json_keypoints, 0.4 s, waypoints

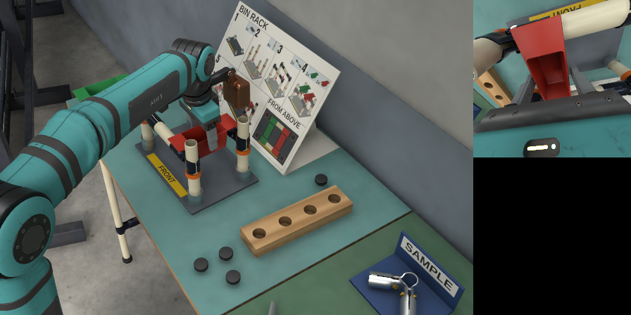R 667 -48 940, 8 -5 -100, 57 82 1, 69. Camera -215 -468 1798, 68 26 -69, 35 -94 0
{"arm": {"points": [656.8, -41.6, 1059.9, 641.6, -83.8, 940.1, 692.2, -11.2, 940.8]}}

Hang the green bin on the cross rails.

{"arm": {"points": [662.6, -35.1, 1108.1, 643.3, -83.5, 988.3, 702.5, 1.4, 989.1]}}
